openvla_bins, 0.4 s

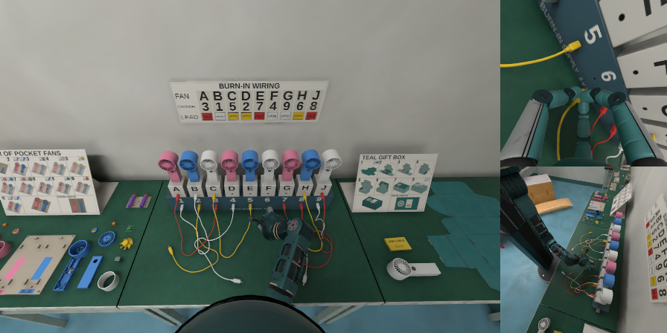R 76 201 855, -8 -17 98, 82 -57 -3, 2, tips 0 -13 150, 2 1 146, -11 6 151. Base. Head 0 46. Camera 816, 0 -70 -72

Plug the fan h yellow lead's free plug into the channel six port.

128 127 129 129 128 128 1 128 128 128 128 128 128 128 128 128 128 128 128 128 128
